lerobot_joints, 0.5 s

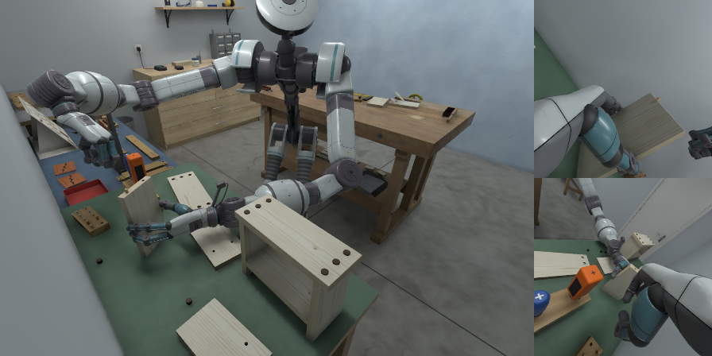R joints 96 55 -47 75 103 -88 -70, 808 -415 227, 17 -1 -98, 10 99 1, 6, tips 24 39 133, 26 78 135, 9 54 92. L joints 76 15 -60 76 111 -5 26, 858 -235 120, -1 -100 2, -100 1 -1, 106, tips 21 2 154, 30 -125 155, 5 -124 155. Torso joints 422. Base. Camera 1363 277 646, -81 -24 -53, -28 96 0
{"right_j1.pos": 96.4, "right_j2.pos": 54.7, "right_j3.pos": -47.4, "right_j4.pos": 75.3, "right_j5.pos": 102.8, "right_j6.pos": -87.5, "right_j7.pos": -70.0, "right_grip.pos": 5, "right_thumb_x.pos": 23.8, "right_thumb_y.pos": 38.8, "right_thumb_z.pos": 133.4, "right_index_x.pos": 26.3, "right_index_y.pos": 77.6, "right_index_z.pos": 135.0, "right_middle_x.pos": 8.5, "right_middle_y.pos": 53.8, "right_middle_z.pos": 92.5, "left_j1.pos": 75.6, "left_j2.pos": 14.6, "left_j3.pos": -59.7, "left_j4.pos": 76.1, "left_j5.pos": 110.8, "left_j6.pos": -5.2, "left_j7.pos": 25.7, "left_grip.pos": 89, "left_thumb_x.pos": 20.9, "left_thumb_y.pos": 1.7, "left_thumb_z.pos": 153.9, "left_index_x.pos": 29.6, "left_index_y.pos": -125.5, "left_index_z.pos": 154.9, "left_middle_x.pos": 4.9, "left_middle_y.pos": -124.4, "left_middle_z.pos": 155.1, "t1.pos": 421.6, "forward.pos": 0.0, "left.pos": 0.0, "turn_left.pos": 0.0}

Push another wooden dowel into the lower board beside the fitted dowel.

{"right_j1.pos": 90.9, "right_j2.pos": 53.8, "right_j3.pos": -48.4, "right_j4.pos": 64.8, "right_j5.pos": 103.6, "right_j6.pos": -84.0, "right_j7.pos": -90.2, "right_grip.pos": 6, "right_thumb_x.pos": 23.7, "right_thumb_y.pos": 38.7, "right_thumb_z.pos": 133.4, "right_index_x.pos": 26.0, "right_index_y.pos": 77.6, "right_index_z.pos": 134.9, "right_middle_x.pos": 8.5, "right_middle_y.pos": 53.9, "right_middle_z.pos": 92.1, "left_j1.pos": 75.6, "left_j2.pos": 14.6, "left_j3.pos": -59.7, "left_j4.pos": 76.2, "left_j5.pos": 110.8, "left_j6.pos": -5.2, "left_j7.pos": 25.7, "left_grip.pos": 77, "left_thumb_x.pos": 24.3, "left_thumb_y.pos": -42.3, "left_thumb_z.pos": 152.8, "left_index_x.pos": 29.3, "left_index_y.pos": -101.1, "left_index_z.pos": 158.9, "left_middle_x.pos": 6.1, "left_middle_y.pos": -105.9, "left_middle_z.pos": 155.1, "t1.pos": 421.1, "forward.pos": 0.1, "left.pos": 0.2, "turn_left.pos": 0.0}
